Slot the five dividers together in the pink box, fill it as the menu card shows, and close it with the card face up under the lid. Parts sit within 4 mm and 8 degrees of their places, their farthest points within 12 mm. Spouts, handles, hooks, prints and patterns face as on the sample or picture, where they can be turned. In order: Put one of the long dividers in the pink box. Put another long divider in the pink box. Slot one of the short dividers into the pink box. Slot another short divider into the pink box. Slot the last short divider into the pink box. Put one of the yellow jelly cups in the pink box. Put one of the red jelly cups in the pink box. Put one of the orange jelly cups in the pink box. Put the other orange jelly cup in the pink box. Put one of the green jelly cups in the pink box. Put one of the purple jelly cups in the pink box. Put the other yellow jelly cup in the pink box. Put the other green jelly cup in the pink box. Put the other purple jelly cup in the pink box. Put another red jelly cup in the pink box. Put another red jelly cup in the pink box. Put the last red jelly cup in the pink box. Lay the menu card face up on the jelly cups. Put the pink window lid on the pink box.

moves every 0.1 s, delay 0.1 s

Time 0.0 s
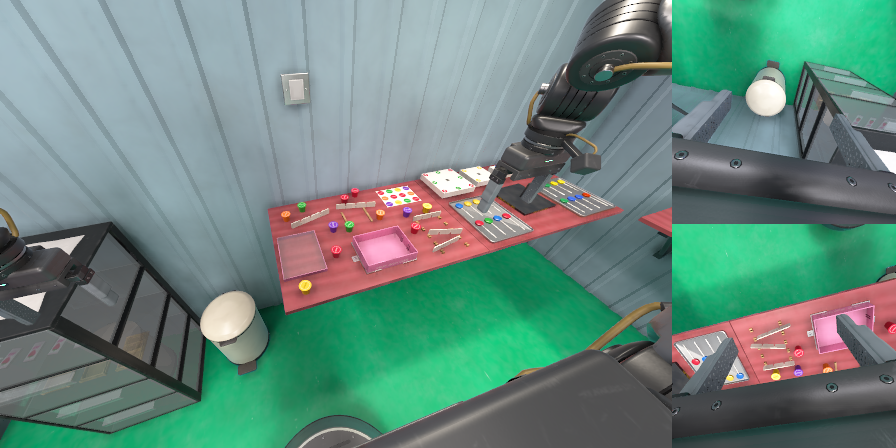C543 R592579345500600500404500472110e622498291 L382600296500600500404500472110e362505243 E483543

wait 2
L498499499
L495498497
L491497495501501501500
L487496493502501501500
L484495491502501501500e496497482
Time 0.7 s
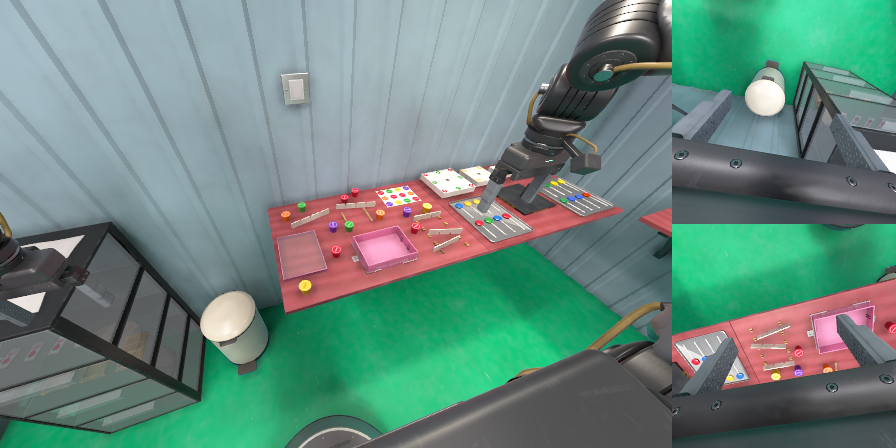C543 R592579345500600500404500472110e622498291 L380600295500600500404500472110e361505241 E483543

L481494488502501501500e496496479
L479493486502501501500e496496476
L477493484502502501500e493499472
L476494482503503500500e493501469
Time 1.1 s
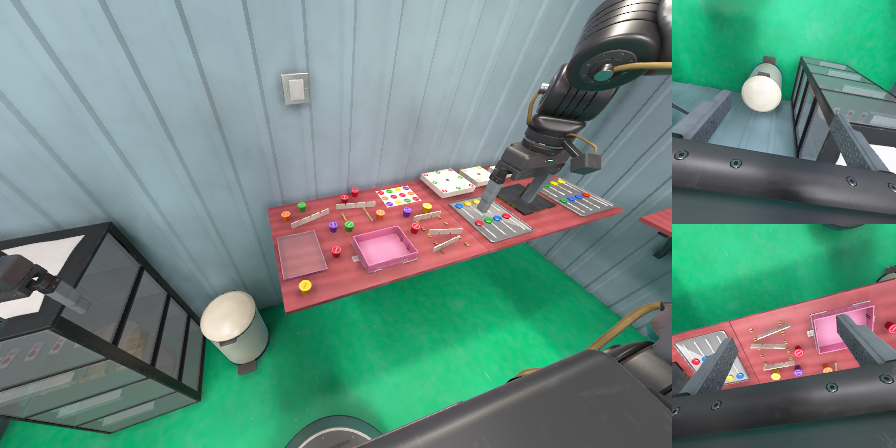C543 R592579345500600500404500472110e622498291 L373598291499600503404499474110e359504233 E483543

L476496479503503500500e492503466
L476498477503503500500e492506464
L477500475503504500500e492509463
L479502475504505499500e492512462
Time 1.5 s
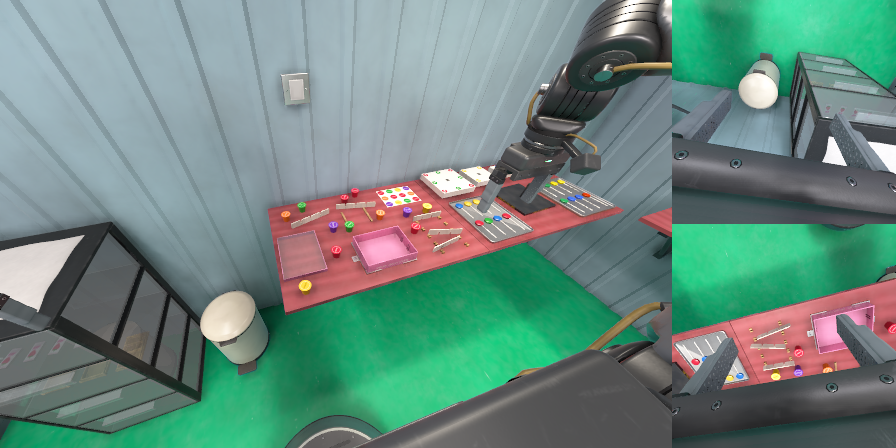C543 R592579345500600500404500472110e622498291 L364596283499600508403501478110e356505219 E483543

L482505474504507498500e491516460
L486509474504508497500e491520462
L490514475504509496500e491524464
L494517478505511496500e492528466
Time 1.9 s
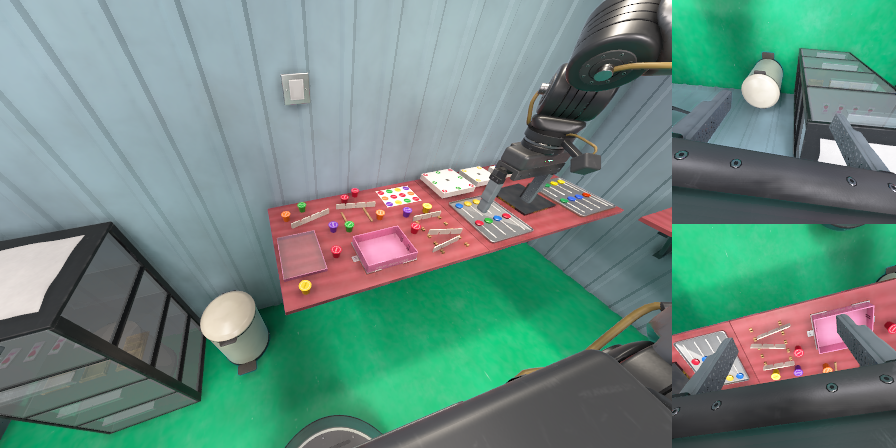C543 R592579345500600500404500472110e622498291 L356598273503599513401504486110e352511204 E483543

L500520482505513495500
L505523486506514495500
L511525491507516494500e491540479
L516527496508519494500e491544484
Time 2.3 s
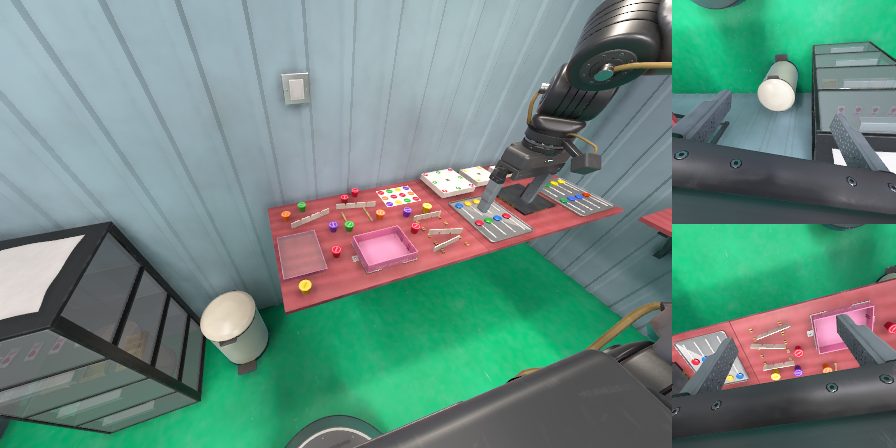C543 R592579345500600500404500472110e622498291 L356605265512597519401512504110e349524192 E483543

L522527501508521494500e491545491
L526527506509523495500e492544498
L531525511509525496500e491544505
L535523516510527496500e491543513
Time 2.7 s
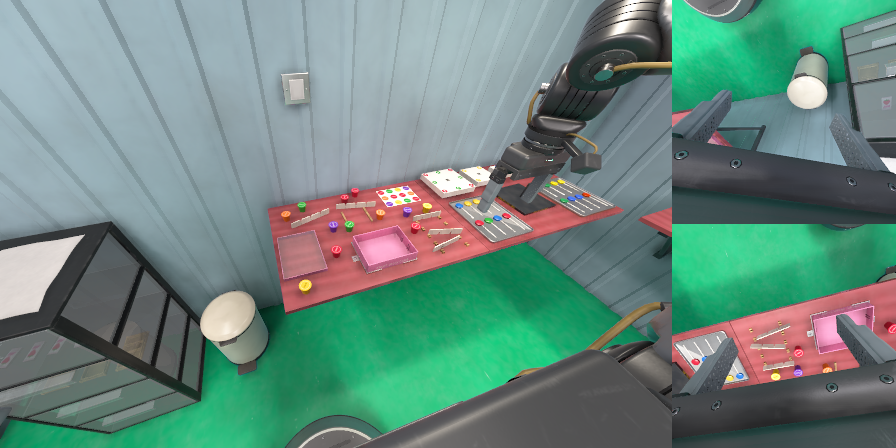C543 R592579345500600500404500472110e622498291 L364616265526593525407517532110e346541187 E483543

L538520519511529497500
Re500500500 L539516521512531498500e494536525
L541513522512532499500e494532530
L541508524512533501500e495525538
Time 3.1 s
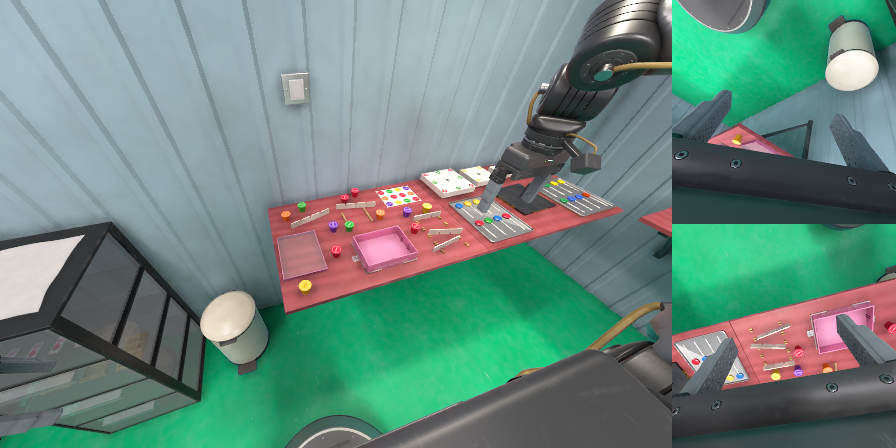C543 R592579345500600500404500472110e622498291 L378624272540588525428514568110e343557194 E483543

L541506523512533502500e497519540
L539503522513534504500e498512543
L536501519513534505500e499506545
L532499517512534506500e501499544
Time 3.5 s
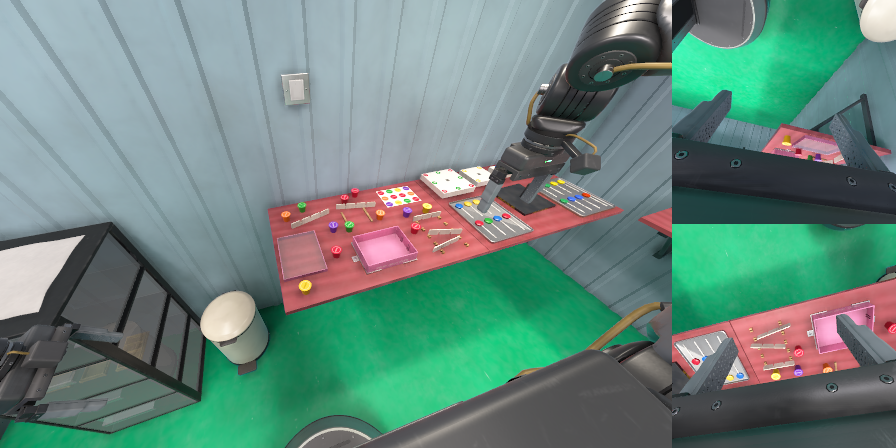C543 R592580345500600500404500472110e622498291 L394627281548585519466498594110e341566209 E483543

L528497515511534507500e503494544
L524496513511533508500e504487543
L520495511510532510500e506484543
L515494509509531511500e508478540
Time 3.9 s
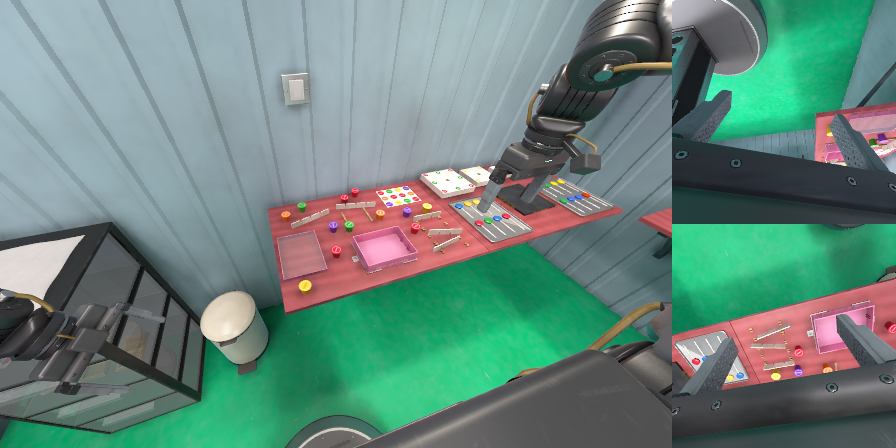C543 R592580345500600500404500472110e622498291 L406626287547588510513482597110e342564227 E483543

L510494508508530511500e509475536
L505494507508529511500e508471531
L501494505506526511500e509472527
L498491505506524512500e512470526
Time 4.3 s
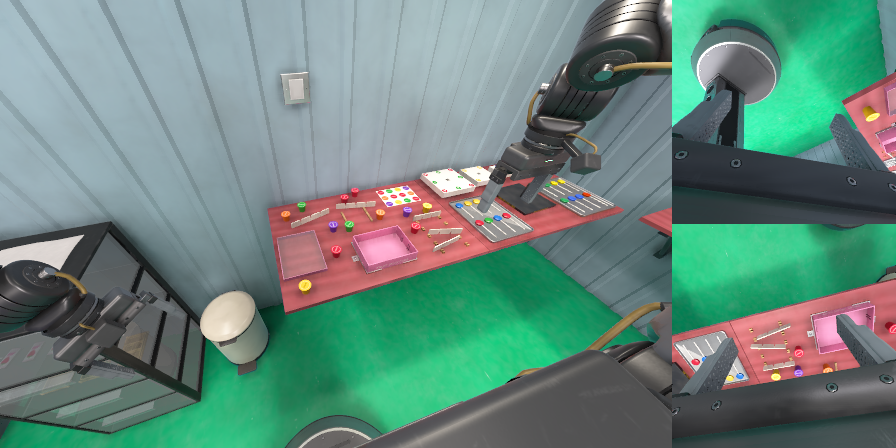C543 R592579345500600500404500472110e622497291 L410623290536593503554476581110e345553242 E483543

L495493504504523512500e511469523
L493492504504521512500e513469520
L491492503503519511500e513470516
L490492502502517510500e512473513
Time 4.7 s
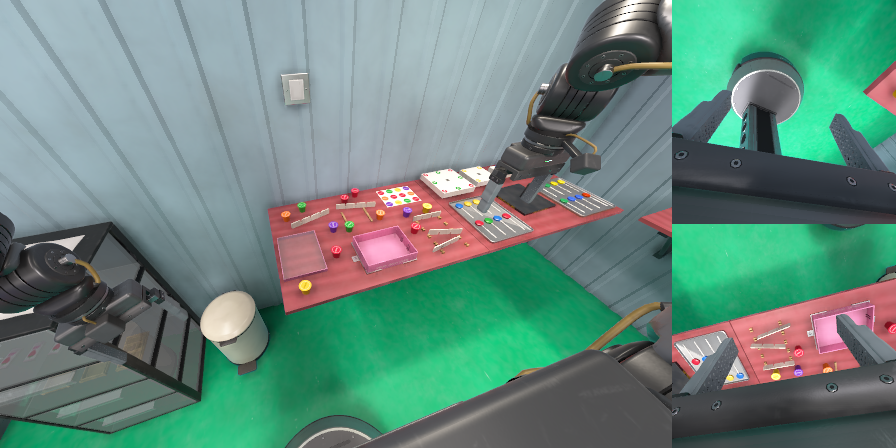C543 R592579345500600500404500472110e622498291 L408621292522598501580482558110e350542251 E483543

L490492502501515509500e511476511
L490492502501513509500e510478509
L490493502501511508500e510480507
L491494501501508507500e509482505
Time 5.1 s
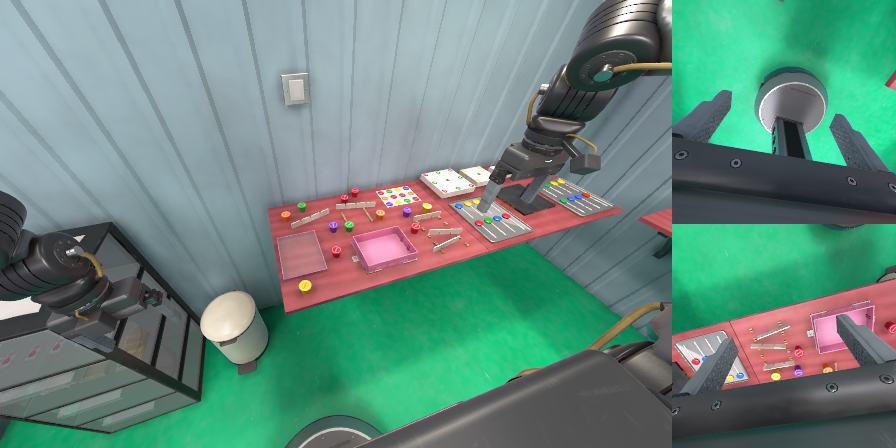C543 R592580345500600500404500472110e622498291 L405618293509600500592492539110e354532255 E483543

L492495501500506505500e506487503
L495496500500505504500e505491503
L496497500e503494501
hold
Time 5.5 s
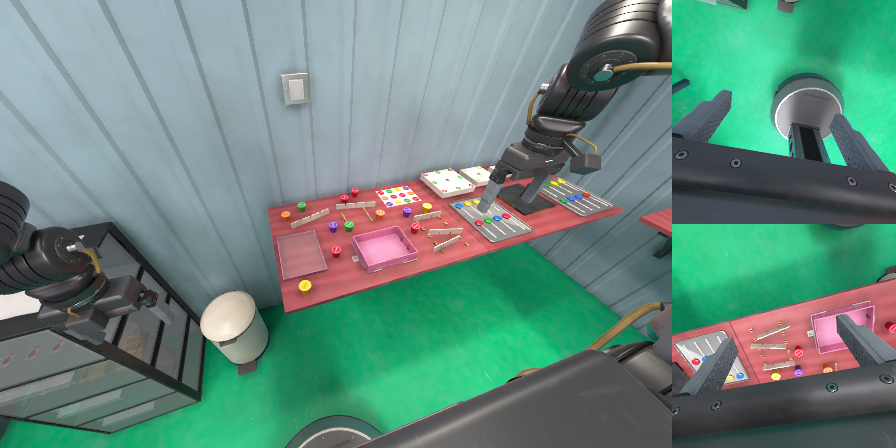C543 R592579345500600500404500472110e622498291 L402616294501600500596499530110e357527257 E483543

hold
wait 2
R501500499
R504500498
R507501497501499501500
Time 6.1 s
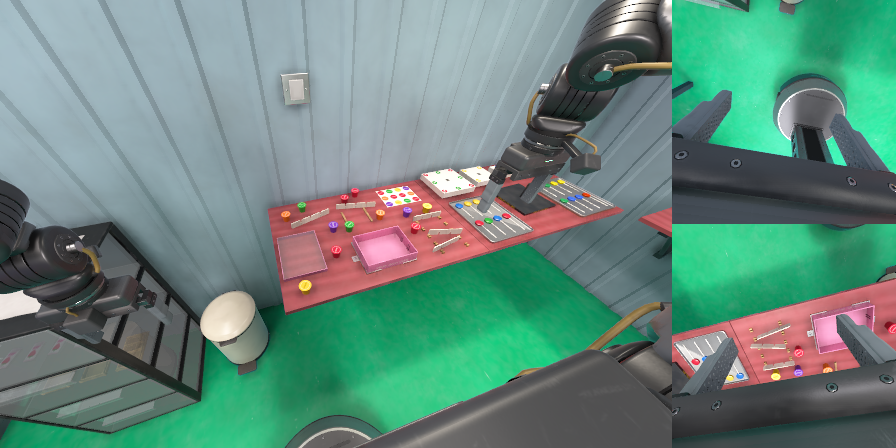C543 R592579345500600500404500472110e622498291 L401616294500600500596500529110e357526257 E483543

R510503496501498502500
R513504494501497503500e513507489
R516506493501497503500e514508486
R517508491501496504500e517511484
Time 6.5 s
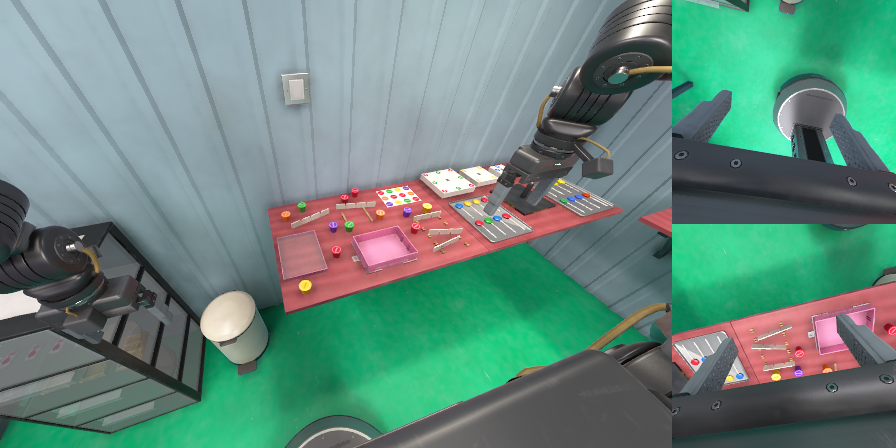C543 R596580343498600501405498470110e626500288 L401616294500600500596500529110e357526257 E483543

R518510490501495505500e520515483
R518513489501493505500e522518483
R517517488502492506500e523522482
R514521487502491507500
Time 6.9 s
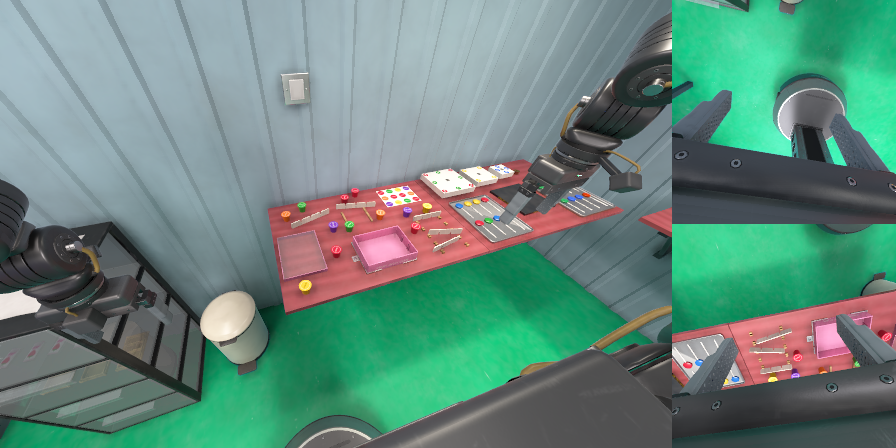C543 R603584340491600502407493463110e634505282 L401616294500600500596500529110e357526257 E483543

R509524486502489508500
R505527487502487508500
R499530488503485509500
R493532489503483510500e518540492
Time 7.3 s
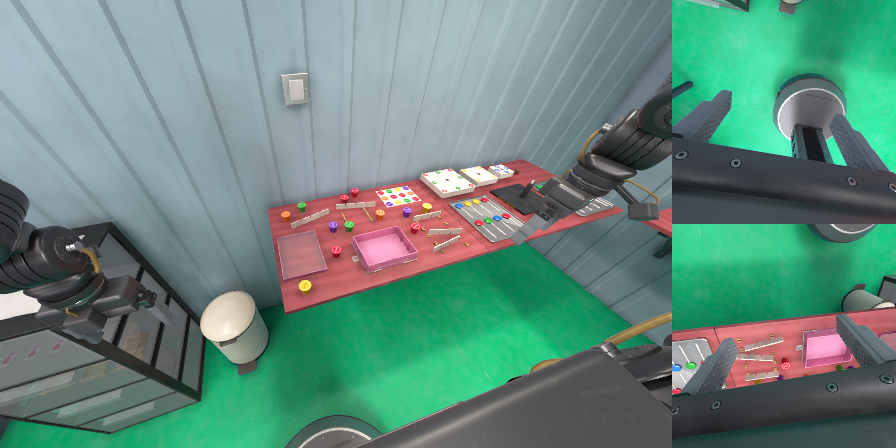C543 R607594335480598503415484449110e643518275 L401616294500600500596500529110e357526257 E483543

R485534490504480510500e516544497
R478535492505478510500e512546503
R471534494506476510500e508547508
R464532496507474510500e503546514
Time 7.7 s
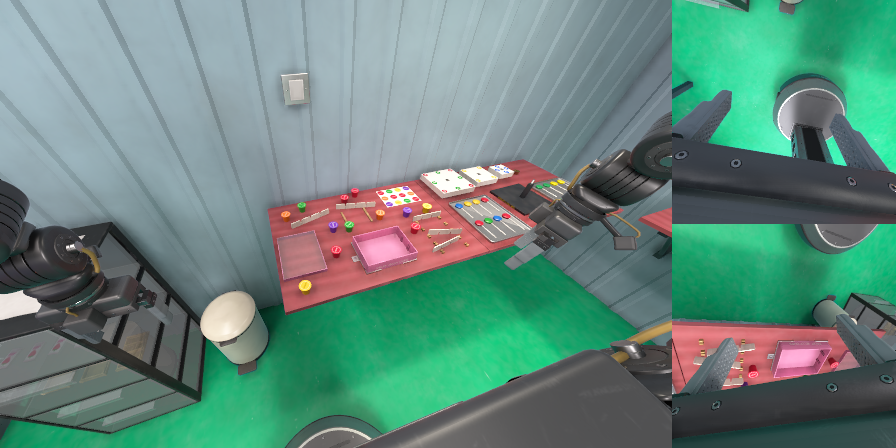C543 R602607331466594501434477428110e649535273 L401616294500600500596500529110e357526257 E483543

R458529497508471510500e500545520
R453526498509469510500e495542526
R450521499510467509500e490538531
R448518499511466508500e487532534
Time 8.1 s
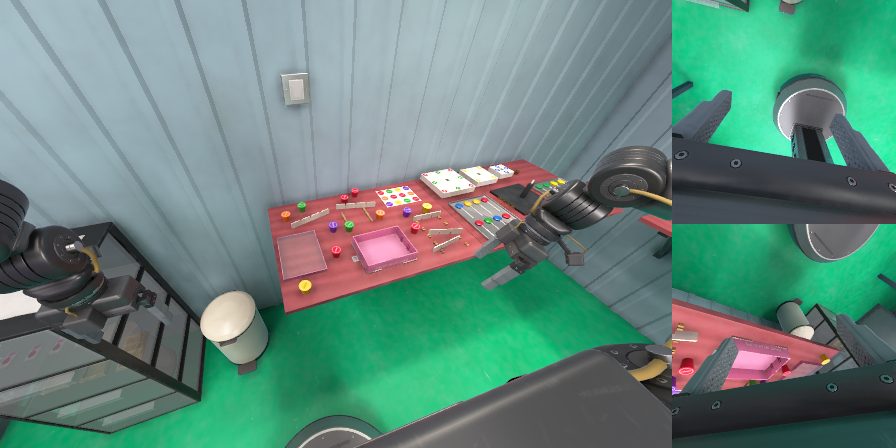C543 R586619329454589495470479407110e650552280 L401616294500600500596500529110e357526257 E483543

R447513499512465507500e482525538
R449508500514464506500e479516540 L500500500
R451505499515463505500e476510541
R456503498515464503500e474503540
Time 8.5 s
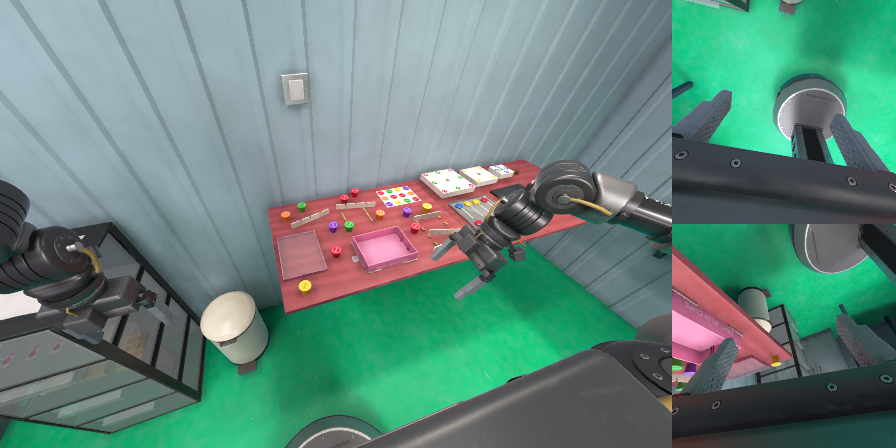C543 R565625329450585486518495402110e643563295 L401616294500600500596500529110e357526257 E483543

R460500498515464502500e471497542
R466498499515464500500e470488538
R471497499516464499500e470483538
R477496500515466497500e469479533
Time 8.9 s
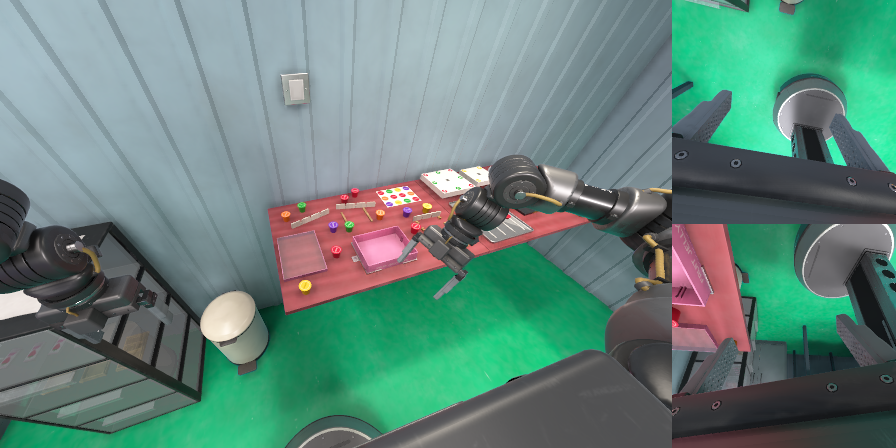C543 R549625329456588480563514424110e632562311 L401616294500600500596500529110e357526257 E483543

R482495501514468496500e469474529
R488494503514469495500e471471525
R493493504513471494500e472468520
R497492506513473493500e474466516
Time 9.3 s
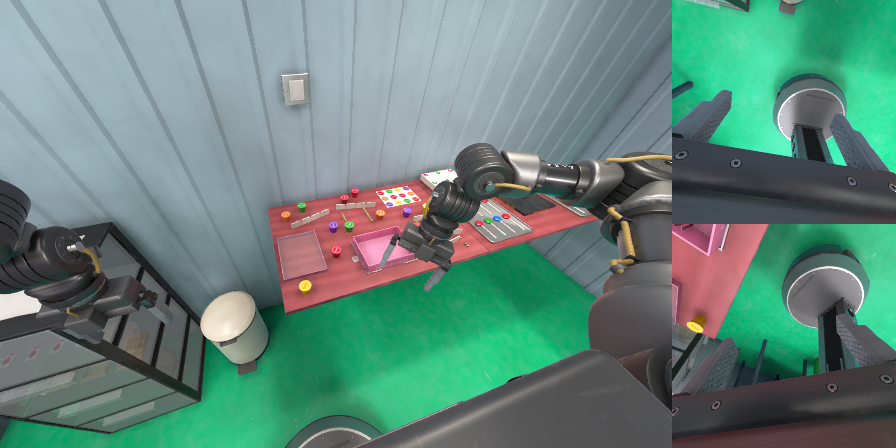C543 R542624329470593481590522463110e620553323 L401616294500600500596500529110e357526257 E483543

R500492507512476492500e475467513
R502491507510479492500e478470510
R504492507509481493500e480471506
R506492508508483493500e484472503
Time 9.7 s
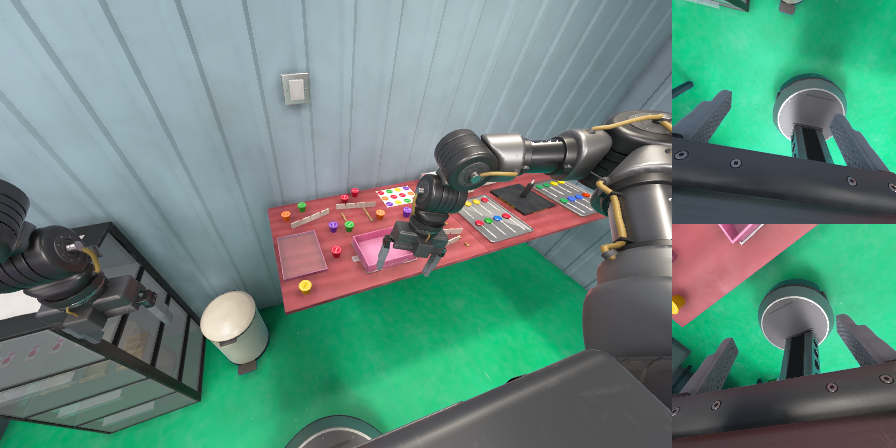C543 R541620332485598489599515499110e610540328 L401616294500600500596500529110e357526257 E483543

R507492508507485493500e485475502
R506492507506488494500e487479501
R505493506505491495500e489483500
R505495504503493496500e492487499
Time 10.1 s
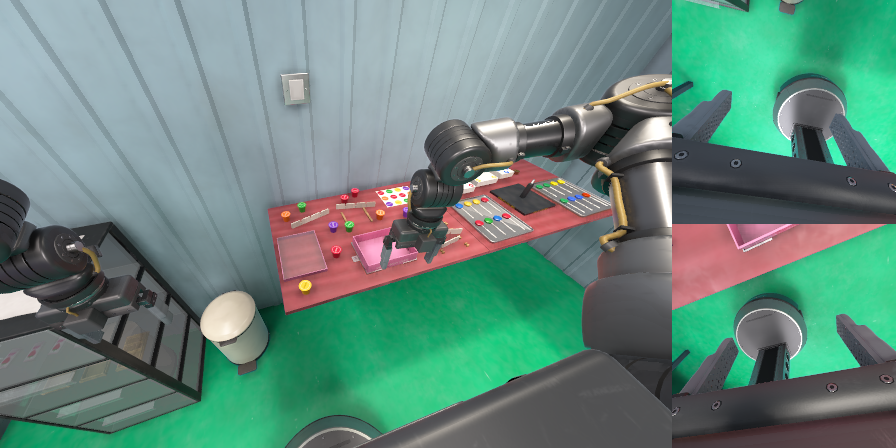C543 R544617335495600497598505521110e604530329 L401616294500600500596500529110e357526257 E483543

R504497503502495497500e494492500
R502498502e497495500
hold
hold
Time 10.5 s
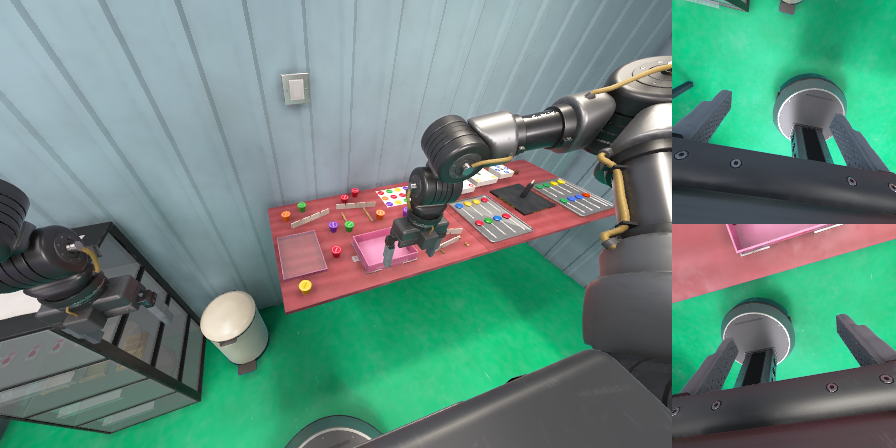C543 R545616336500600500596500528110e602526329 L401616294500600500596500529110e357526257 E483543

hold
B500500497
B500500490
B500500480
L501500501500501501500 B500500470
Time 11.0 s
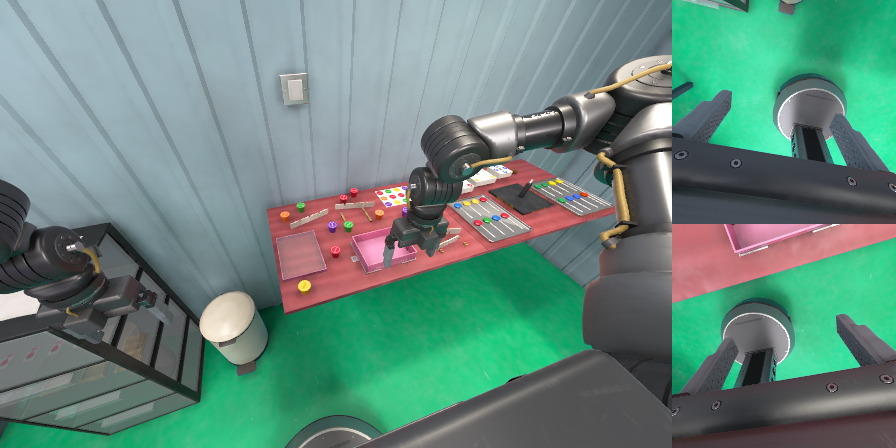C543 R545616336500600500596500528110e602526329 L401616294501600500596500529110e358526257 E483543

R502500500 B500500461
B499500452
R502500499 L501499500 B499500444
B499500438
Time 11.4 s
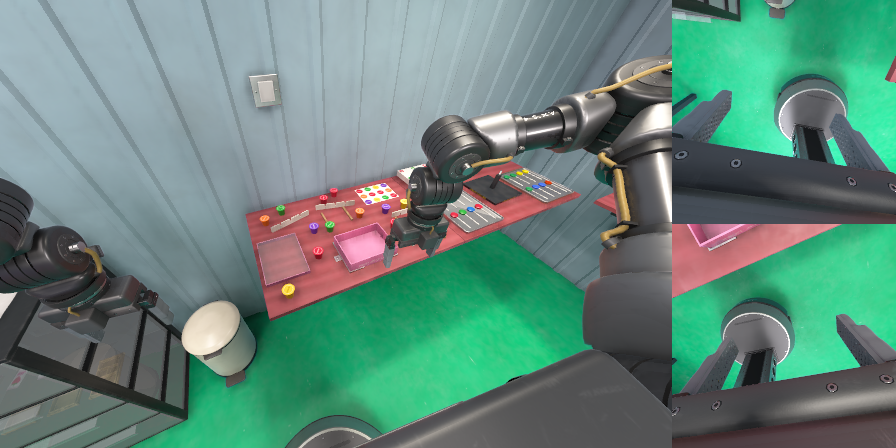C543 R545616336500600500596500528110e602526329 L401616294500600500596500528110e358526257 E483543

L501499500 B500500431
B500500427
B500500421
R501500500 B499500417
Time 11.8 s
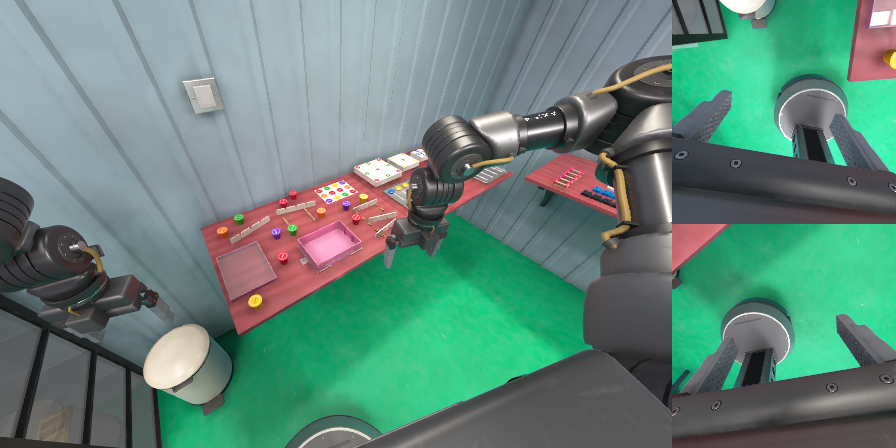C543 R545616336500600500596500528110e603526329 L402616294500600500596500528110e358526258 E483543

B499500417
B499500415
B499500416
B499500416
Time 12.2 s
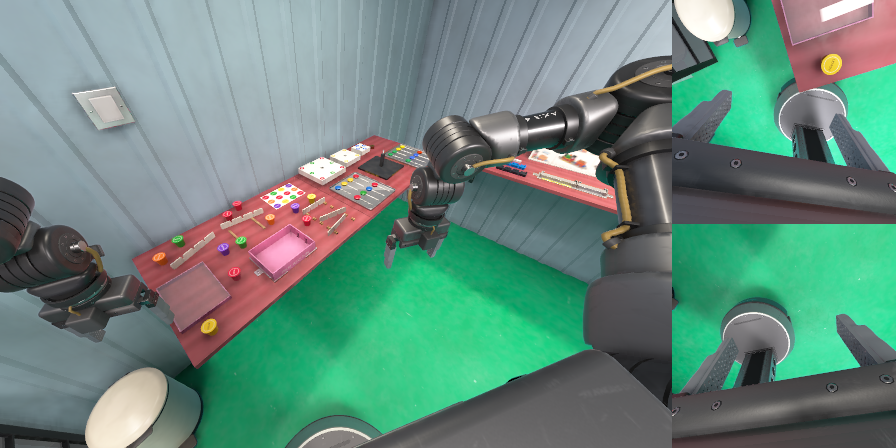C543 R546616336500600500596500528110e602526329 L401616294500600500596500528110e358526258 E483543

L500500500 B499500417
B500500422
B500500426
B500500431
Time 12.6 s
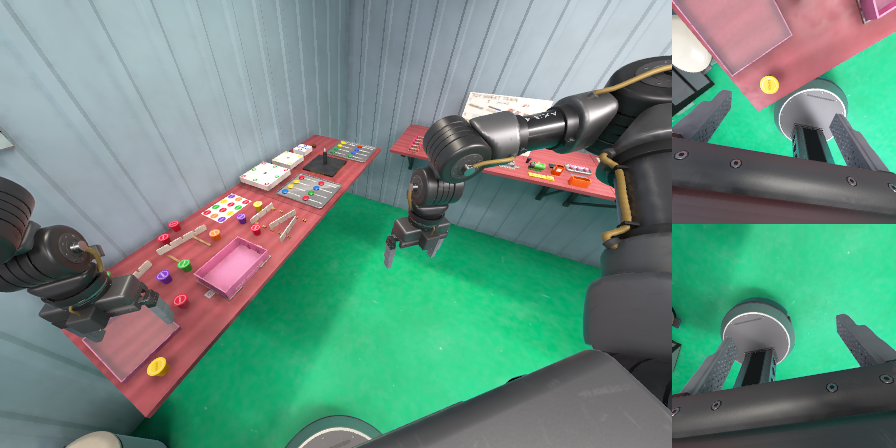C543 R546616336500600500596500528110e602526329 L402616294500600500596500528110e358526258 E483543

B499500439
L499500499 B499500446
R499499499 B499500453
L499500499 B500500463
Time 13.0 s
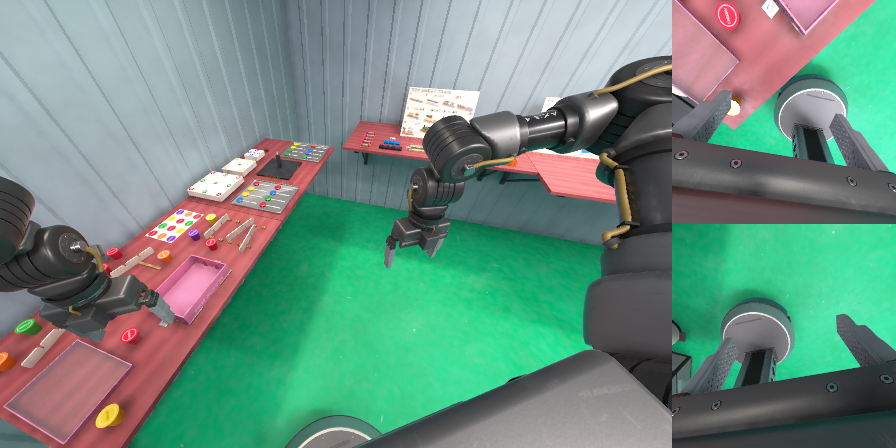C543 R546616336500600500596500528110e603526329 L402616294500600500596500528110e358526258 E483543

R498500500 B500500472
B500500481
L499500499 B500500490
R499499500 L499500498 B503500497
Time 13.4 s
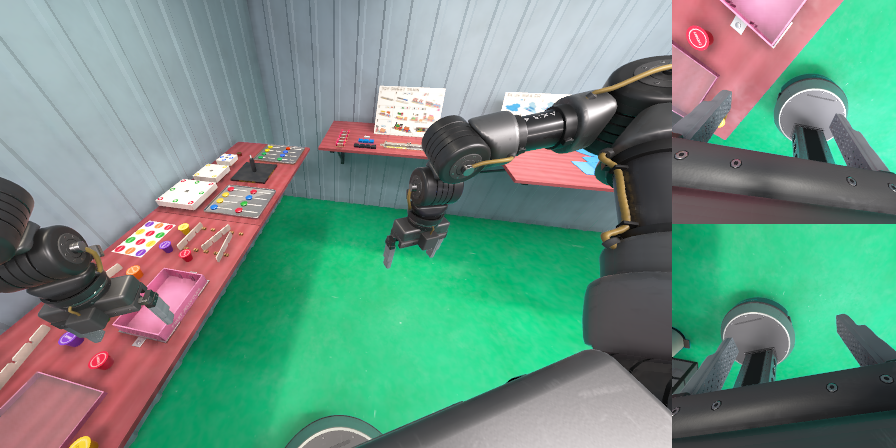C543 R545616336500600500596500528110e602526329 L401616294500600500596501528110e358526257 E483543

B511500501
B522500501
B533500501
B542500500
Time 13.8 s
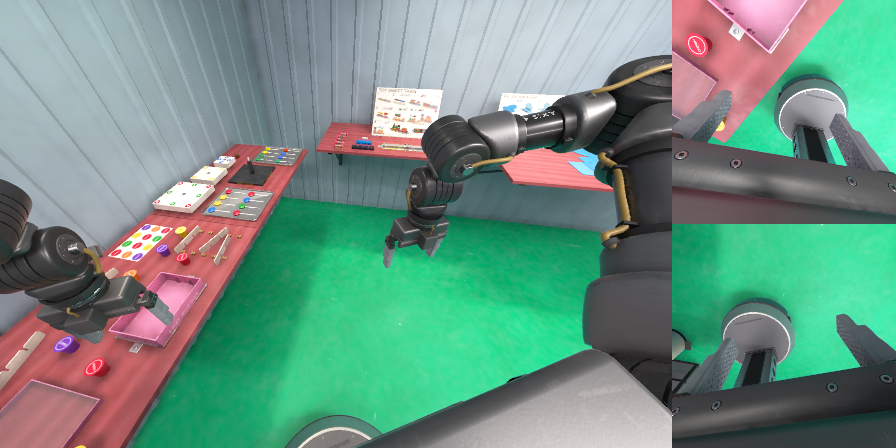C543 R545615337499600500596500528110e602526331 L401615294499600500596500528110e357526259 E483543

B550500500
B557500500
B563500501
B567500500
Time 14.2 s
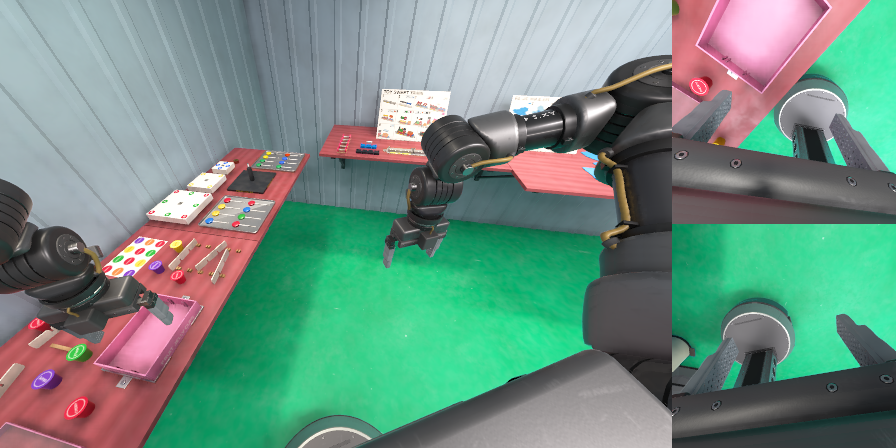C543 R545616336500600500596500528110e602526330 L401616294500600500596500528110e357526258 E483543

B570500500
B572500500
B571500500
B568500500
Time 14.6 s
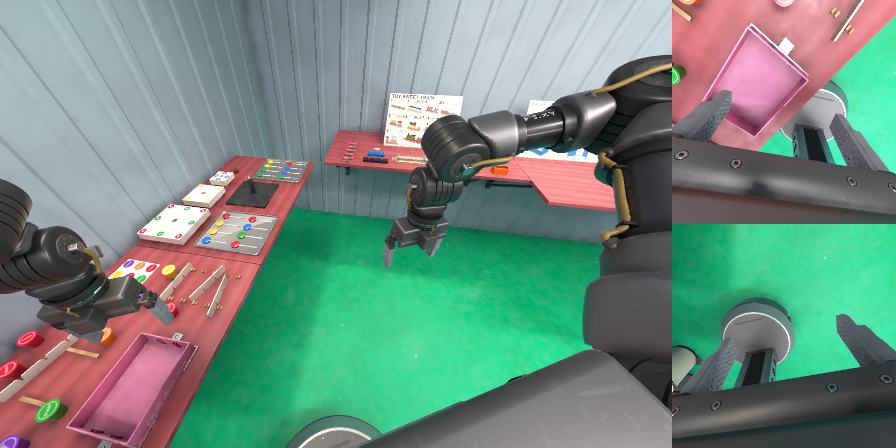C543 R545616336500600500596500528110e602526329 L401616294500600500596500528110e358526257 E483543

B564500500
B559500500
B550500500
B543500500
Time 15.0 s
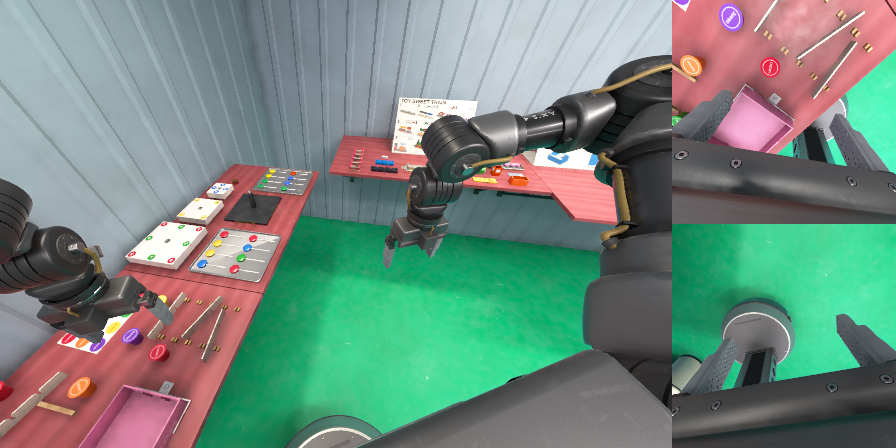C543 R545616336500600500596500528110e602526328 L401616293500600500596500528110e358526257 E483543

B533500500
B524500500
B513500500
B504500502
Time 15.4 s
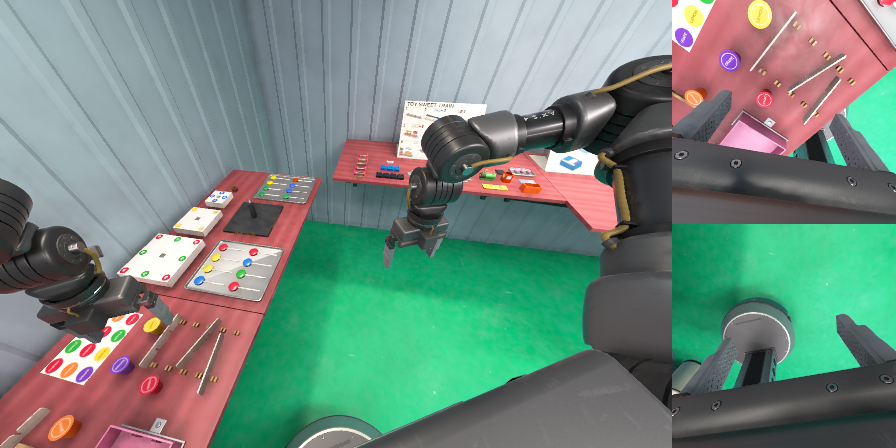C543 R545616336500600500596500528110e602526328 L401616293500600500596500528110e358526257 E483543

B500500508
B499500518
B499500529
R498501501 L498501501 B500500538
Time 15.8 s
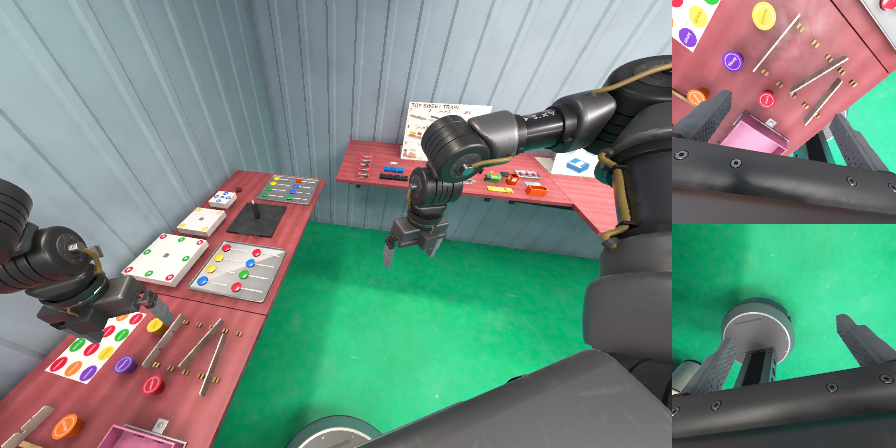C543 R545616336499600500596501528110e602526330 L401616294499600500596501528110e357526258 E483543

R498500501 B500500547
L499500499 B500500555
R499499499 L499499498500499500500 B499500563
B500500568
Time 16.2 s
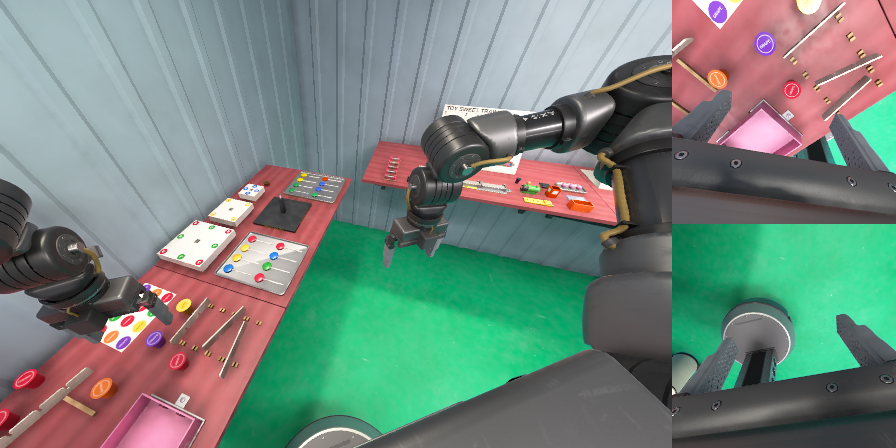C543 R545616336500600500596500528110e602526329 L401616293500600500596500528110e357526257 E483543

R499500500 B499500575
B499500578
B499500582
B500500583
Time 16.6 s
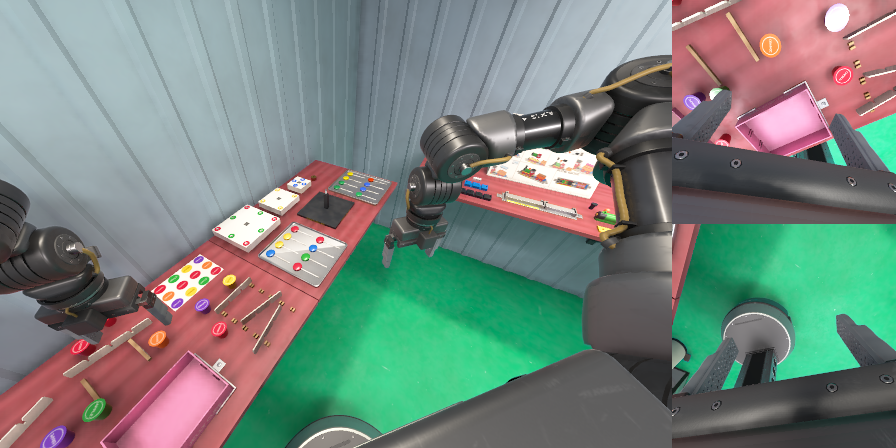C543 R545616336500600500596500528110e602526329 L401616293500600500596500529110e357526257 E483543

L500500499 B500500585
B500500583
B499500582
R500500500500499500500 B499500581
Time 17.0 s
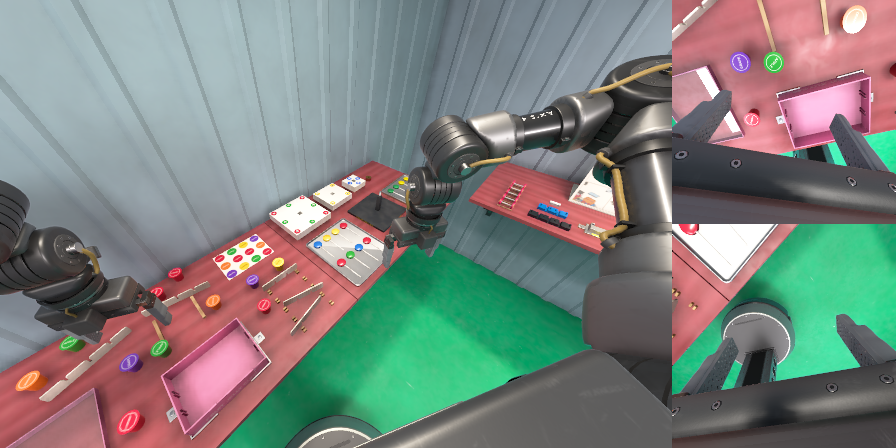C543 R545616336500600500596500528110e602526329 L401616293500600500596500529110e357526257 E483543

B499500576
R500499499 B500500571
B500500565
R501500500 B500500558
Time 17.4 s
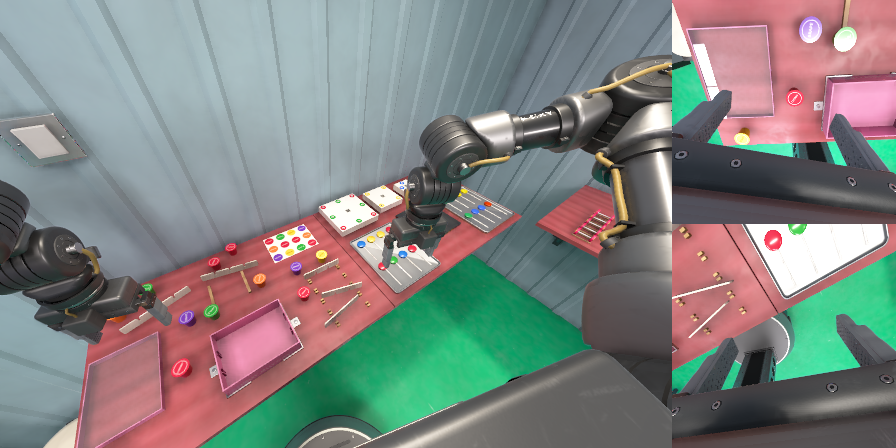C543 R545616336500600500596500529110e602526330 L401616293500600500596500529110e357526257 E483543

B500500551
L501499500 B500500543
R501500499 B499500534
R501500500500501500500 L501500501 B499500524
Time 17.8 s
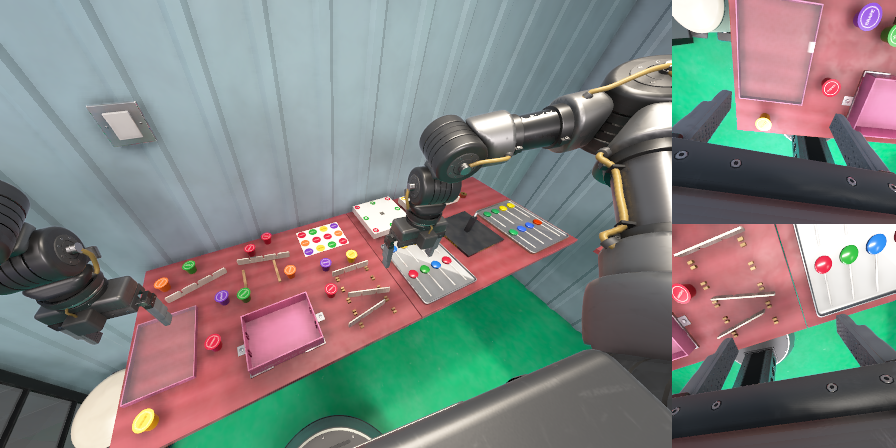C543 R545616336500600500596500529110e602526329 L401616293500600500596500529110e357526257 E483543

R502500500 B500500513
R502500500 L502500501500501500500
hold
hold
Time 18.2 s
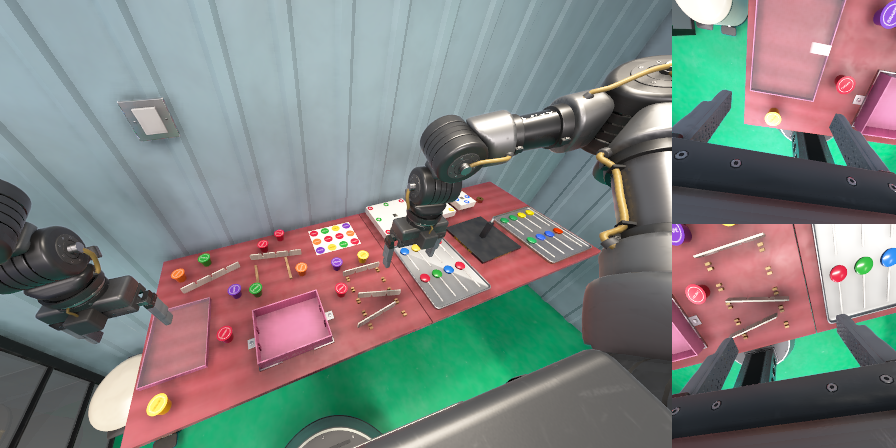C543 R545616336500600500596500528110e602526329 L401616294500600500596500528110e358526257 E483543

hold
hold
E505505
E524524
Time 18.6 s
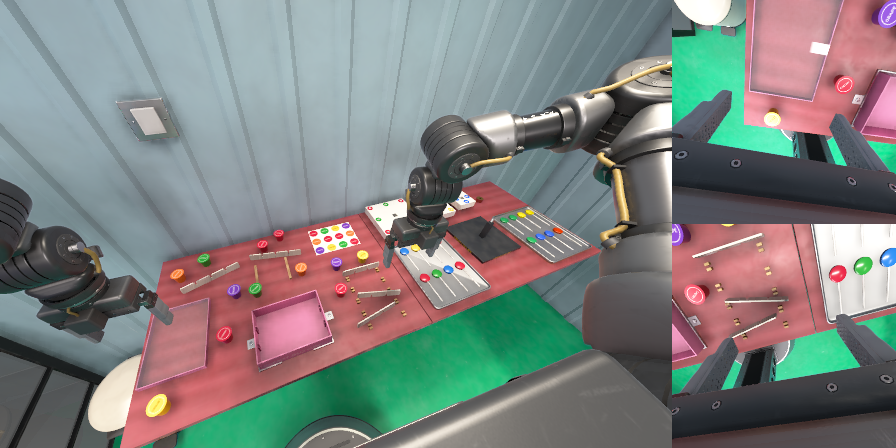C543 R545616336500600500596500528110e602526329 L401616294500600500596500528110e358526257 E483543

E548549
E565566
E561562
hold
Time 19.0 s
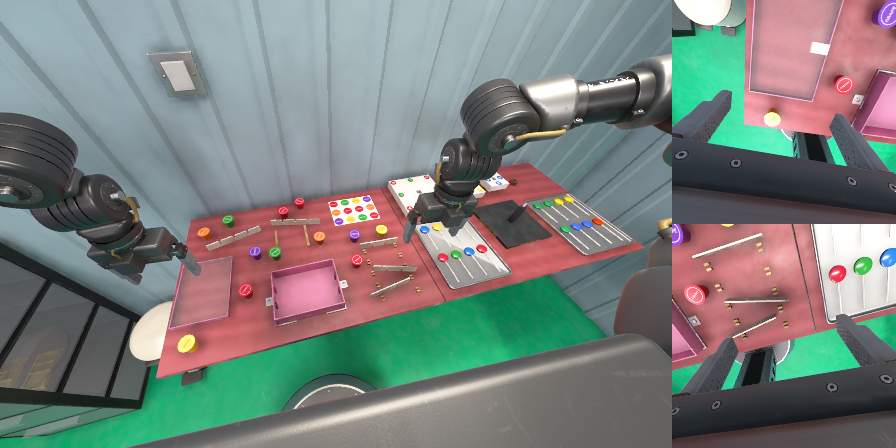C551 R561612330500600500599500514110e616523314 L412612309500600500599500513110e364522280 E492552

hold
hold
hold
hold
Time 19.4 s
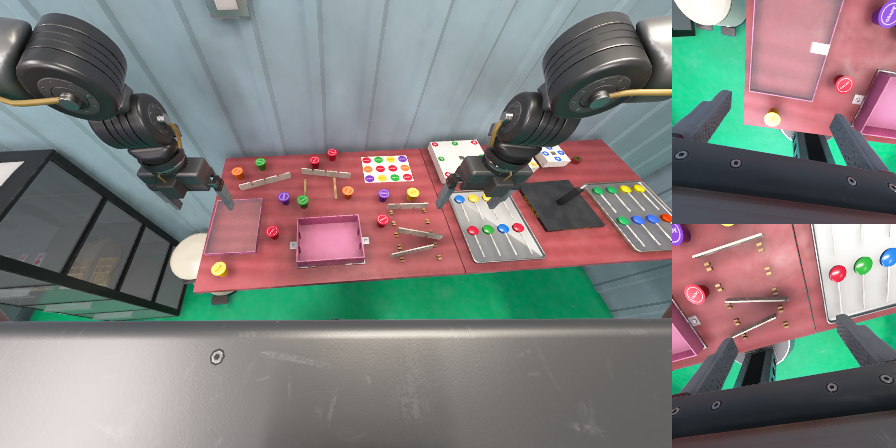C559 R574609322500600500600500500110e627520299 L424609322500600500600500499110e372519300 E500560

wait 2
R495501503500498501460 L502501505500503500460
R489502508500495501460 L504503511500508500460
R478504516501489502460 L507507522500515500460
R468506524501484504460 L509511532500521500460
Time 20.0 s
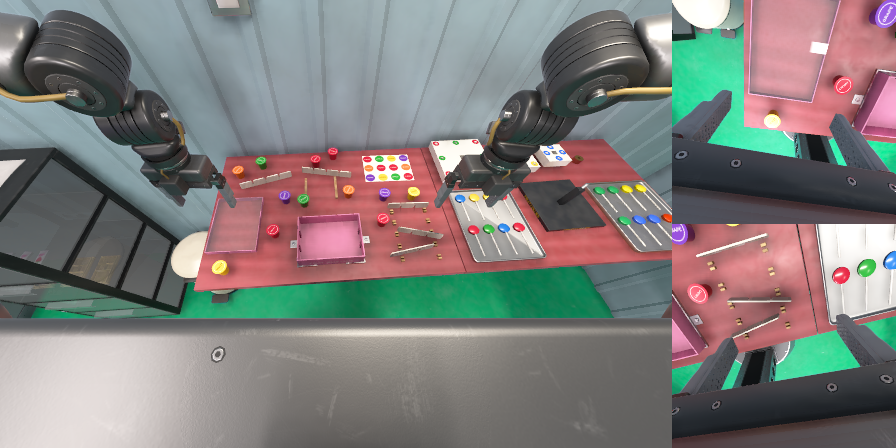C560 R573610324499600500600501502107e626520301 L425610325500600500600500495107e373520302 E500560

R457509533502479505460 L513516544500529500460
R450511538502475506460 L516521552500534500460
R446513540503473506460e458508530 L517525556500537500460e538512529
R445514540504473507468e457509527 L517529556500538499468e541513529
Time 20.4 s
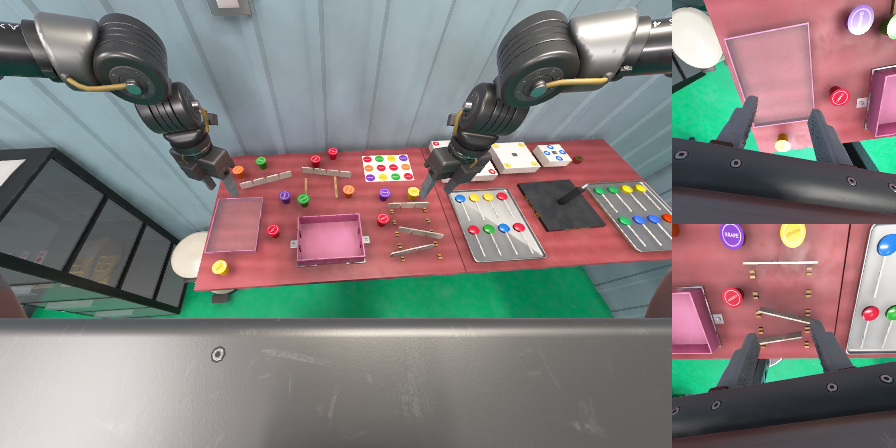C560 R558613335493600501596506528050e614523311 L430615340500600499592500460050e383523310 E500560

R445515540505473507500 L517531556501539499500
R445515539506473507500 L517533554501538499500
R445517540506473506500 L515532550501533500500
R445518541507473506500 L513529542501528500500e538528518
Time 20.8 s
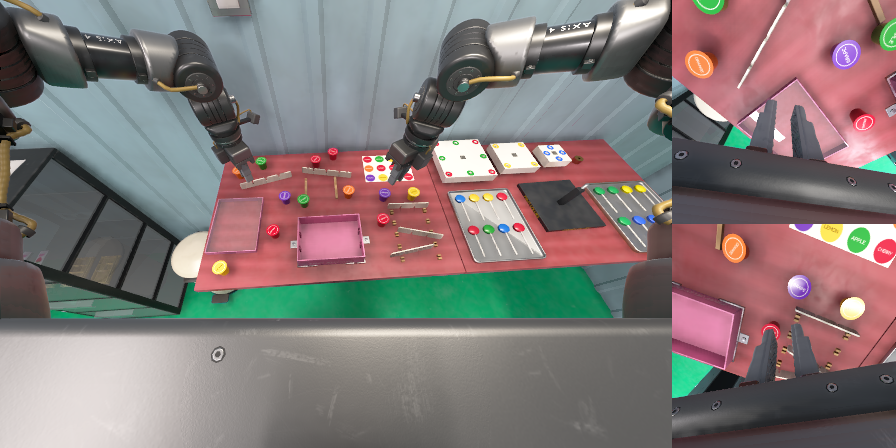C560 R536619350484599502578512561018e597527321 L437628361500600499560499420018e400530321 E500560

R445520541507474506500 L509522530501520500500e528524512
R445520540508474506500 L505514518501513500500
R446521539509474506500 L502506508
R447521538509475506500
